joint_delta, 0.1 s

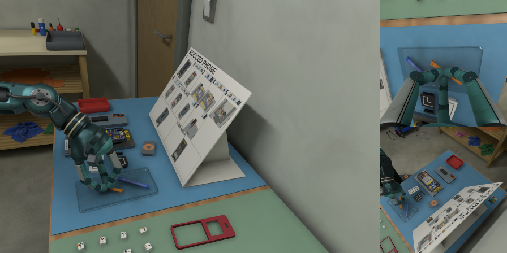R joints 23 -6 88 -39 -35 -132, 393 -199 25, 17 -21 -96, -64 72 -27, 2, tips 0 -9 152, 8 5 152, -8 5 152. Torso joints 813. Base. Camera 178 -693 498, 61 62 -49, 75 -66 9

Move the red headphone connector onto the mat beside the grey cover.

R500500500500500500516t500491500i506504500m493505500
